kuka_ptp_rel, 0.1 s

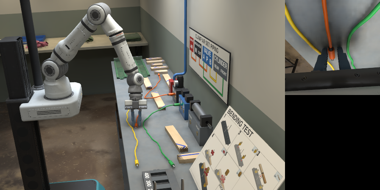R joints 21 40 119 -58 27 130, 471 -250 15, -5 -39 -92, 99 -13 0, 21. Torso joints 560. Base. Camera 380 -1756 755, 8 93 -36, 99 -10 -4

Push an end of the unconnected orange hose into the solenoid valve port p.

PTP_REL {A1 -0.04, A2 -0.03, A3 0.00, A4 0.11, A5 0.01, A6 -0.06}
GRIP(0.2)
